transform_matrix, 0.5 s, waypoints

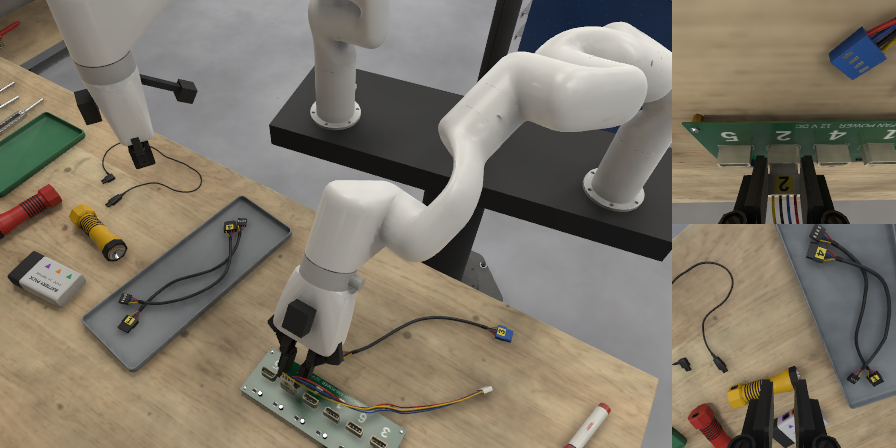R 579 -442 205, 0 0 -100, 67 75 0, 14. L 748 -96 52, 55 -8 -83, 17 99 1, 22. Camera 1029 89 785, -58 -25 -78, -39 92 0
right matrix: -0.746 0.666 -0.002 0.579 0.666 0.746 0.001 -0.442 0.002 -0.001 -1.000 0.205; gripper: 0.014
left matrix: -0.818 0.165 0.551 0.748 0.144 0.986 -0.083 -0.096 -0.557 0.012 -0.830 0.052; gripper: 0.022

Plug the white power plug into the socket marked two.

left matrix: -0.832 0.161 0.532 0.746 0.143 0.987 -0.075 -0.094 -0.537 0.013 -0.844 0.037; gripper: 0.000
